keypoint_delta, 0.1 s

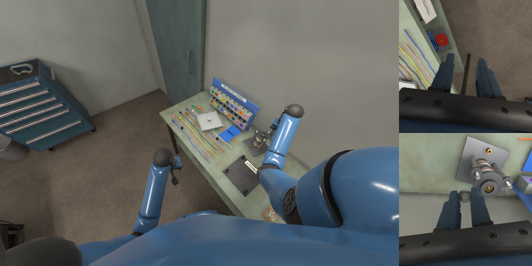R 455 661 467, 8 99 10, -79 0 61, 20. L -131 693 271, 5 98 18, -97 9 -21, 36. Base. Camera 901, 0 81 59, 100 0 0

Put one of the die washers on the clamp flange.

R494524527480501488495502473 L500500500
